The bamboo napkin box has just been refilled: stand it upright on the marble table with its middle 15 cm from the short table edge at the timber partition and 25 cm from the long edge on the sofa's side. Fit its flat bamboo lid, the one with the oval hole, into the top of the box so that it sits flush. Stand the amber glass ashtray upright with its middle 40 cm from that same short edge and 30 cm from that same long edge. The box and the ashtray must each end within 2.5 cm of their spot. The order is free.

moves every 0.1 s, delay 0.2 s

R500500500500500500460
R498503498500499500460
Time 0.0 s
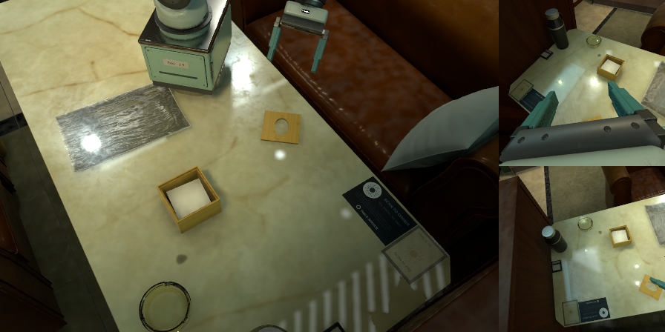C558 R526672426474565428405495530094e485577486

R494507495501497500460
R488515489501494500461
R482522484502491499500
R475529480502488499500
R472533477503486499500
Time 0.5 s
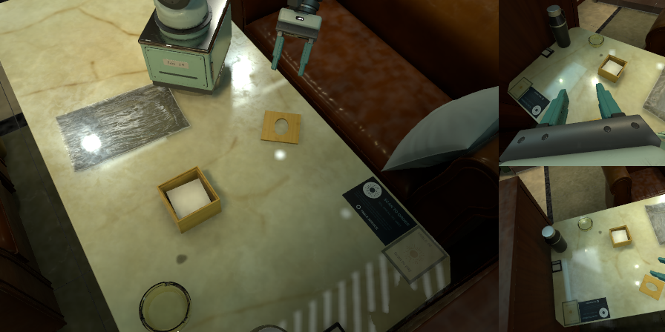C558 R523676423478565427403494524045e485577485

R472535477503485500500
R472534477503486500500
R474534474503486500500
R480533470503486499500
R480534468503485499500
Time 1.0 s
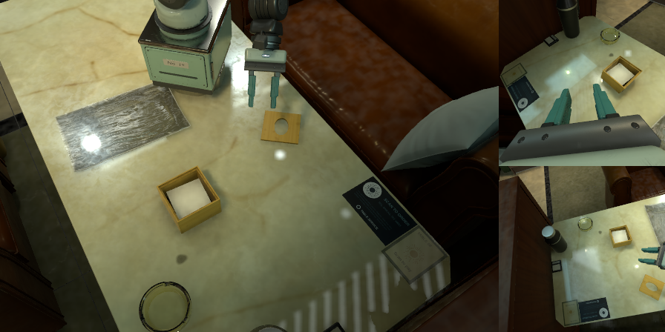C558 R508693411496569428400495500042e485578478

R477533470503485499500
R477529477503487499500e479518447
R482521487502490499500e469514456
R486515493501493500500e458511462
R487513495500494500500e448513464
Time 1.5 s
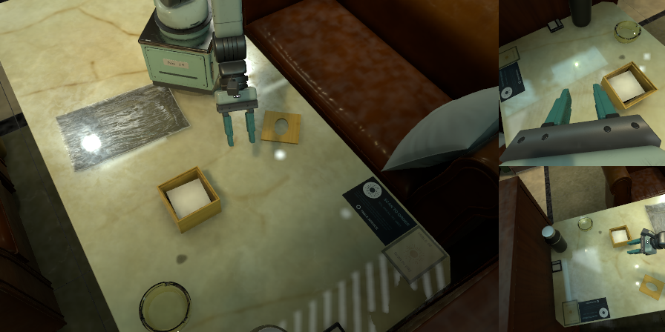C558 R496710397514573433403496476042e483587454

R486512494501495500500e440516465
R486513494501495499500e433521468
R485515494501494499500e425528471
R483517493501493499500e419536475
R482518492501492500500e416542483
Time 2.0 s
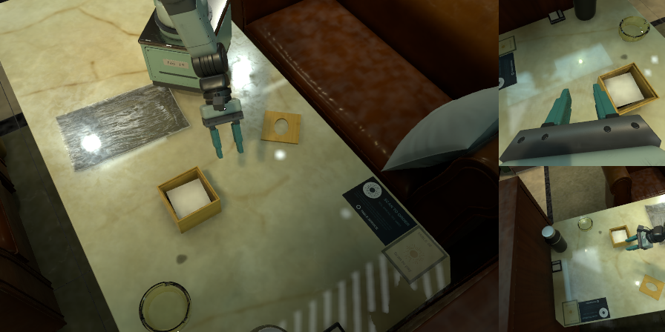C558 R490717394521574436406497466042e456595435

R481519491501492500500e419546493
R479523488502490499500e420552501
R478523485502490499500e432549508
R482519487501491499500e454536509
R489513492501494500500e476520506
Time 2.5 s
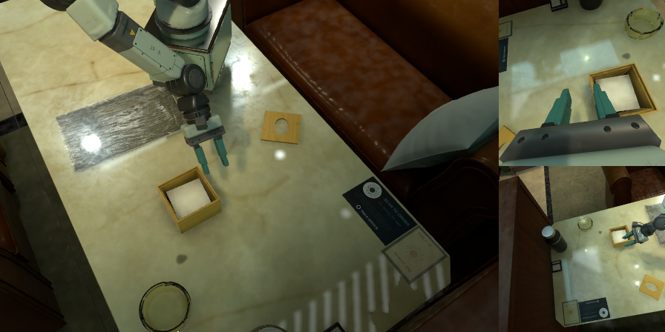C558 R480728389531576443412499452042e415617428

hold
hold
R500500500
hold
R500502500500500500494
R500506500
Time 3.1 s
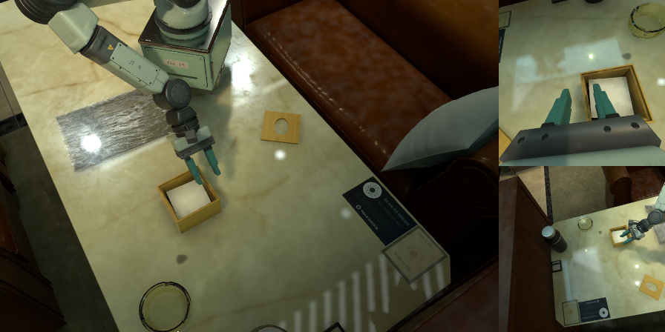C558 R476732386535577446416500446042e402627430

R499512499e492518497
R499520499e487531497
R499523499e485536497
R500520499e488531498
R500514499500500500464e492523500
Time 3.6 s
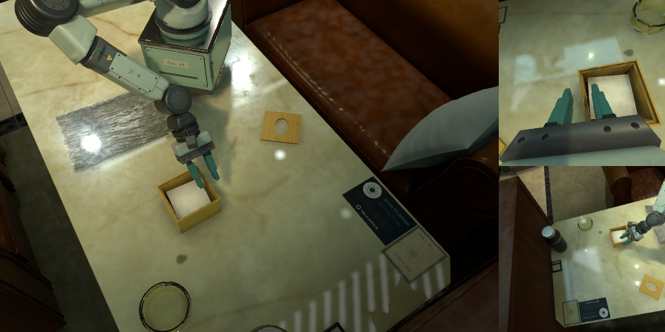C558 R476739385535577446416500446036e399634429

R500507500e494514501
R500503500e495510502
Re497505502
R500501500
hold
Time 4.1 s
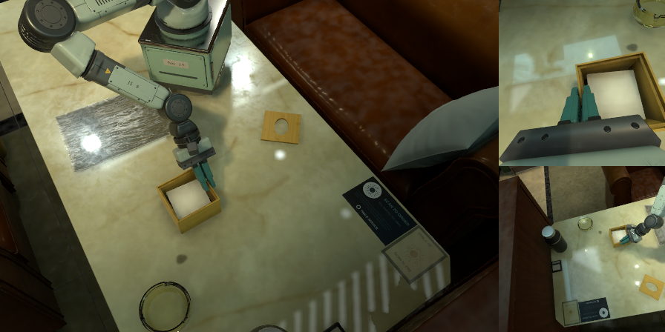C558 R476744385534577445416499446009e395645429

hold
R500496500
R500490500e497494505
R501481500e494490508
R501476500e494487510
R500477500e495486509
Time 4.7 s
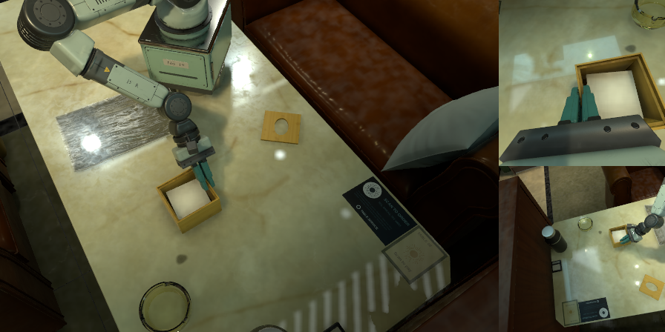C558 R475742385534577446416499446009e394644430

R500483500e496491507
R500491500e498496504
Re499499501
R500499500
hold
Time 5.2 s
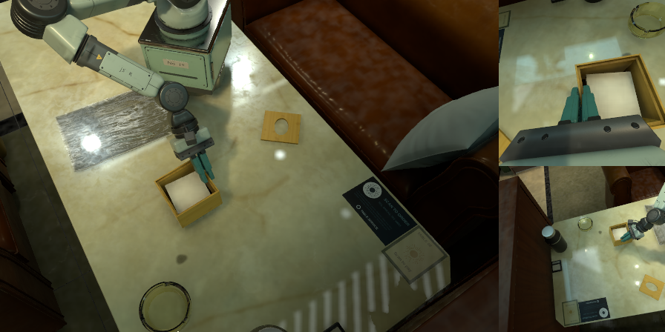C558 R476733385535577446416500446009e392639434

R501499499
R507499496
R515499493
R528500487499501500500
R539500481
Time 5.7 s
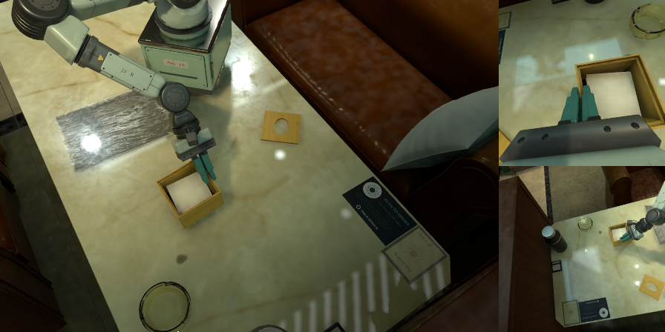C558 R478732384535577446416500446009e392639433

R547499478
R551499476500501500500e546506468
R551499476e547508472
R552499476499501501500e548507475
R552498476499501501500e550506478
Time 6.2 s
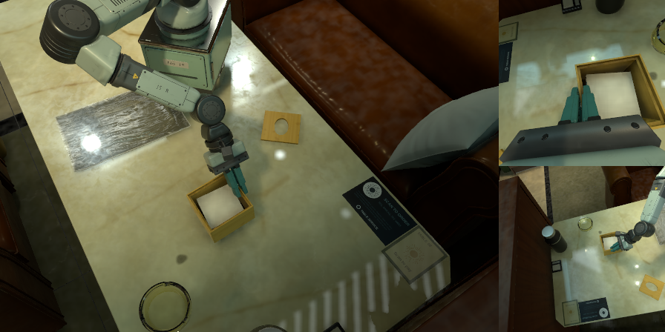C558 R500733374534577446415501447009e410642419

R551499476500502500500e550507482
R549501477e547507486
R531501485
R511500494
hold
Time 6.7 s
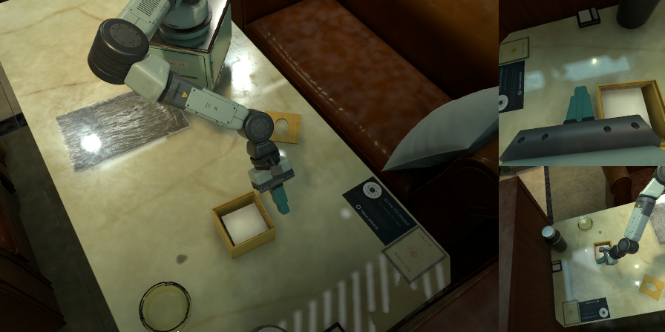C558 R526732361533577445414500449000e436645408

hold
R494500502500501500540
R486500505500502500540
R475499508499503500540
R469499511499503500530e472499507
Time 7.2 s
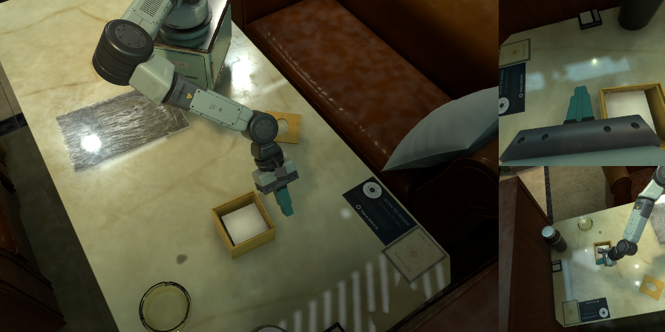C558 R526732361532577444413500450005e439646408

R472500509500503500500
R480500507500502499500
R490500503
R497500501500501500500
R500500500
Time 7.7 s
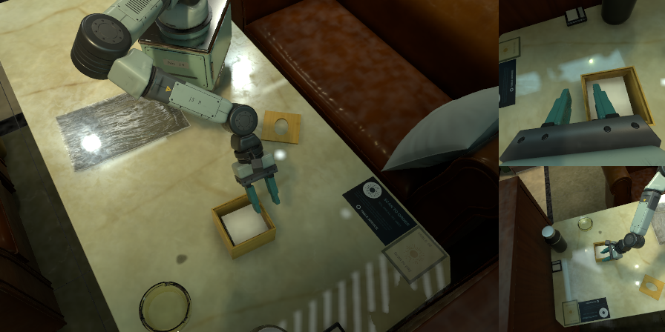C558 R513732366530576442411500454042e427645411

hold
R500501500500500500494
R500505500
R500511500
R500519500
